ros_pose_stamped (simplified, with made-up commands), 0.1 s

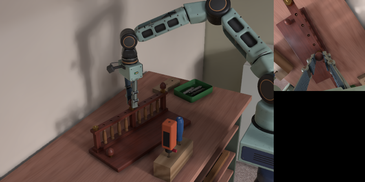R 593 41 163, 0 -1 -100, 89 -46 0, 27. Base. Camera -139 1143 938, 47 -74 -48, -85 -52 -4
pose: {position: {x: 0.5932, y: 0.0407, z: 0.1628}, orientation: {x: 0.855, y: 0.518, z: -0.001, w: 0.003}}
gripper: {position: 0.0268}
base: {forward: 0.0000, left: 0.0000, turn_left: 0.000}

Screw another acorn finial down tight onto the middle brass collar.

pose: {position: {x: 0.5950, y: 0.0420, z: 0.1588}, orientation: {x: 0.950, y: 0.313, z: -0.002, w: 0.002}}
gripper: {position: 0.0241}
base: {forward: -0.0001, left: -0.0002, turn_left: 0.000}
